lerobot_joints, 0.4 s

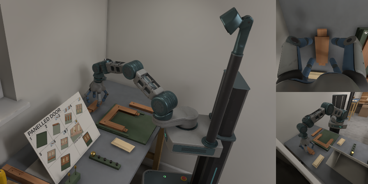R joints -24 61 57 58 -2 60 -150, 645 -248 850, 8 -4 -100, -42 91 -6, 86, tips 0 -53 157, 52 0 157, 0 52 157, -52 0 157. Torso joints 577. Base. Camera 373 1263 1850, -1 -86 -51, -99 -5 10
{"j1.pos": -24.2, "j2.pos": 61.1, "j3.pos": 57.4, "j4.pos": 57.8, "j5.pos": -2.0, "j6.pos": 60.1, "j7.pos": -150.0, "grip.pos": 53, "thumb_x.pos": 0.0, "thumb_y.pos": -52.5, "thumb_z.pos": 157.5, "index_x.pos": 51.7, "index_y.pos": 0.0, "index_z.pos": 157.0, "middle_x.pos": 0.0, "middle_y.pos": 52.1, "middle_z.pos": 157.0, "ring_x.pos": -51.8, "ring_y.pos": 0.0, "ring_z.pos": 157.0, "t1.pos": 577.4, "forward.pos": 0.0, "left.pos": 0.0, "turn_left.pos": 0.0}

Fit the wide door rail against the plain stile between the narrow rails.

{"j1.pos": -18.6, "j2.pos": 53.5, "j3.pos": 64.1, "j4.pos": 51.0, "j5.pos": 0.1, "j6.pos": 65.0, "j7.pos": -149.9, "grip.pos": 48, "thumb_x.pos": 0.0, "thumb_y.pos": -47.6, "thumb_z.pos": 157.5, "index_x.pos": 46.7, "index_y.pos": 0.0, "index_z.pos": 156.9, "middle_x.pos": 0.0, "middle_y.pos": 47.2, "middle_z.pos": 157.0, "ring_x.pos": -46.8, "ring_y.pos": 0.0, "ring_z.pos": 157.0, "t1.pos": 576.7, "forward.pos": 0.0, "left.pos": 0.0, "turn_left.pos": 0.0}
